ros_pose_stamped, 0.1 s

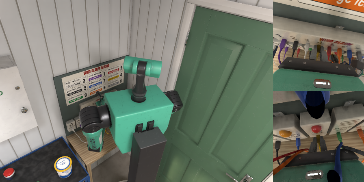R 677 -12 116, 64 18 -75, 34 -94 7, 12. L 641 98 264, 64 23 -74, 34 -94 0, 12. Base. Camera -587 339 1342, 72 -36 -59, -39 -92 9
right_pose: {position: {x: 0.6769, y: -0.0120, z: 0.1157}, orientation: {x: -0.920, y: -0.172, z: -0.352, w: 0.030}}
right_gripper: {position: 0.0117}
left_pose: {position: {x: 0.6413, y: 0.0977, z: 0.2637}, orientation: {x: -0.918, y: -0.161, z: -0.358, w: 0.062}}
left_gripper: {position: 0.0116}
base: {forward: 0.0000, left: 0.0000, turn_left: 0.000}

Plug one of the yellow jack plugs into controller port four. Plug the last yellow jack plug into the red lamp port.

right_pose: {position: {x: 0.6754, y: -0.0118, z: 0.1165}, orientation: {x: -0.920, y: -0.172, z: -0.352, w: 0.030}}
right_gripper: {position: 0.0217}
left_pose: {position: {x: 0.6399, y: 0.0977, z: 0.2636}, orientation: {x: -0.918, y: -0.161, z: -0.357, w: 0.062}}
left_gripper: {position: 0.0216}
base: {forward: -0.0003, left: -0.0001, turn_left: 0.000}
